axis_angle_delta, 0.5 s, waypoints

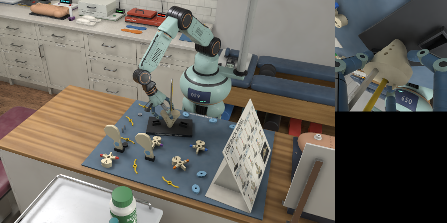R 477 -66 98, -16 50 -85, -70 -67 -26, 66, tips 0 -42 146, 35 19 146, -36 20 146. Base. Camera 1754 383 1054, -78 -27 -57, -35 93 3

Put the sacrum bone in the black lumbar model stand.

position: 0.0 0.0 0.0; rotation: -0.90 -0.29 -0.32 0.1; gripper: 8.9; thumb: 0.0 -1.1 0.0; index: 1.0 0.7 0.0; middle: -1.0 0.7 0.0
base: 0.0 0.0 0.0
